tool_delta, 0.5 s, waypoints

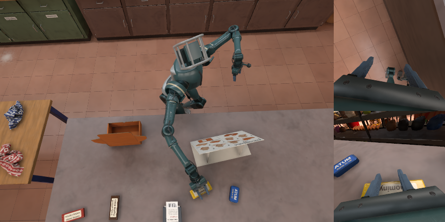R 198 1387 0, 45 50 -74, -85 -2 -53, 45. L 545 1326 926, 23 96 -15, -56 0 -83, 85. Base. Camera 1414, -4 91 42, 100 4 0

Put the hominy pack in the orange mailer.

R464524442506482493499 L500500500 B500500500
